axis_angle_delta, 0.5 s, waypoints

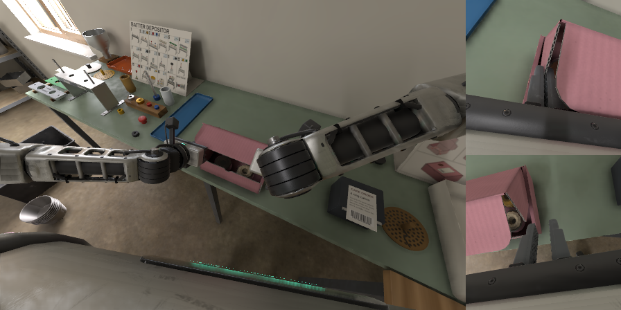R 335 -71 188, 52 -15 -84, -27 -96 0, 18. L 442 163 131, 83 -22 -52, -24 -97 4, 2. Base. Head 9 54. Camera 112 11 537, 58 9 -81, 15 -99 0

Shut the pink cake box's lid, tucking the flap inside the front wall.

right position: 1.9 6.9 4.6; rotation: 0.28 0.96 0.01 10.0; gripper: 2.9
left position: 0.0 0.0 0.0; rotation: 0.25 -0.68 0.69 0.1; gripper: 0.0
base: 0.0 0.0 0.0
